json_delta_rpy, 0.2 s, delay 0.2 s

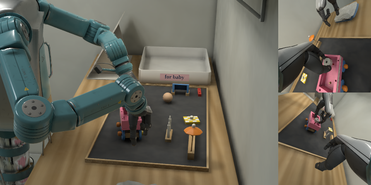R 434 -279 132, 0 0 -100, 57 82 0, 39, tips 15 9 124, 15 84 126, 6 44 74. L 435 -55 122, -5 8 -100, -67 74 9, 15, tips 15 -27 124, 15 -70 125, 6 -44 67. Base. Camera 251 -1559 791, 13 92 -37, 99 -13 1

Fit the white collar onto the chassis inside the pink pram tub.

{"left": {"position": {"x": -0.1, "y": 0.1, "z": -8.2}, "grip": 0.00}}
